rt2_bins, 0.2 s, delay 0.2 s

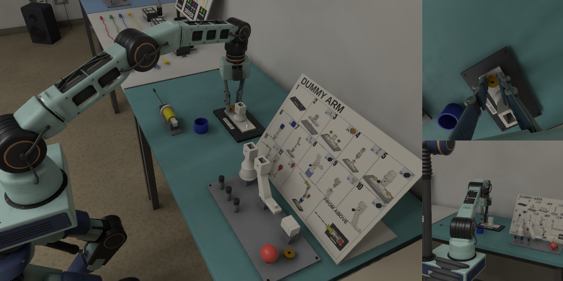R 693 187 46, 0 0 -100, 97 -25 0, 23. Base. Camera 203 -707 716, 32 70 -64, 91 -41 0

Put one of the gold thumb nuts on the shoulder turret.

0 128 128 128 128 128 90 185 128 128 128
